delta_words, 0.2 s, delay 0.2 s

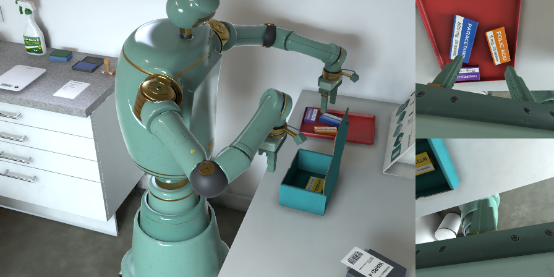R 169 941 1260, 0 100 0, -42 0 -91, 0. L 443 1047 1793, 1 100 0, -56 0 -83, 74. Base. Camera 1153, -1 55 83, 100 2 0

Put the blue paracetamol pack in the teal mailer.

R right 0 L right 14 down 18 away 67 cw 4 close 1 B500500500
